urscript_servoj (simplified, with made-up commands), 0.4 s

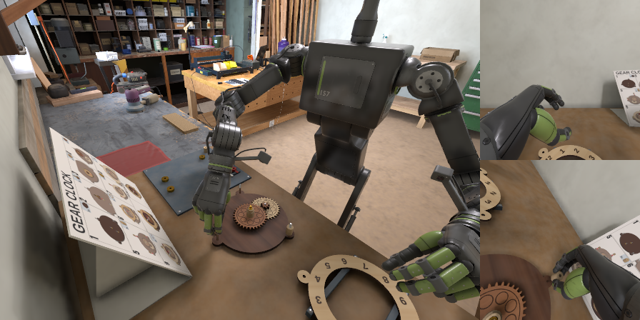R joints 64 17 -64 70 45 -60 22, 634 -38 918, 5 -1 -100, 89 45 4, 10, tips 15 34 124, 24 58 125, 6 59 125, -10 42 56, -22 42 51. L joints 7 39 5 105 63 -30 15, 564 308 1022, 60 -55 -58, -78 -24 -58, 45, tips 15 -17 124, 24 -77 125, 7 -77 125, -10 -40 66, -21 -39 60. Torso joints 460. Base. Camera 886 252 1362, -63 -55 -54, -67 74 2
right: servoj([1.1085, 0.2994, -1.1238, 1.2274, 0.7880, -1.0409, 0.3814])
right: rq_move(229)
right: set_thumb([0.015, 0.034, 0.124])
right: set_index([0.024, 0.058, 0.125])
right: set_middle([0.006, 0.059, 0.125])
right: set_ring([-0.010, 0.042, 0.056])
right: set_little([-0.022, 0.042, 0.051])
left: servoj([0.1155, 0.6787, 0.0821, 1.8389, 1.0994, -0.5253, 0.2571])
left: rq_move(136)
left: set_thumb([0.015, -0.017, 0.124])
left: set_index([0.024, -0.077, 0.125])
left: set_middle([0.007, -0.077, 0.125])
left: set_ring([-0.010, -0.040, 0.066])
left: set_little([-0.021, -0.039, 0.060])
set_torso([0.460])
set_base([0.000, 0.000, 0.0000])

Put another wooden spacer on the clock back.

right: servoj([1.0939, 0.2931, -1.1277, 1.2109, 0.7783, -1.0196, 0.3784])
right: rq_move(255)
right: set_thumb([0.015, 0.042, 0.121])
right: set_index([0.023, 0.055, 0.124])
right: set_middle([0.006, 0.054, 0.123])
right: set_little([-0.021, 0.041, 0.052])
left: servoj([0.1156, 0.6790, 0.0820, 1.8382, 1.1005, -0.5249, 0.2564])
left: rq_move(137)
left: set_thumb([0.015, -0.018, 0.124])
left: set_middle([0.006, -0.077, 0.125])
left: set_little([-0.022, -0.039, 0.060])
set_base([0.000, 0.000, 0.0001])
